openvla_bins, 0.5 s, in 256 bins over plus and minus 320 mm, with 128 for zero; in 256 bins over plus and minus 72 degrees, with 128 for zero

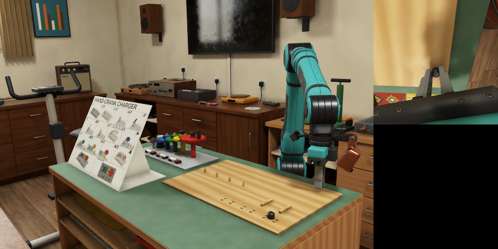R 399 176 1038, 5 98 21, 56 -20 80, 17. Camera 446, -4 -98 -22

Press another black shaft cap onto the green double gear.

89 106 165 128 128 128 0
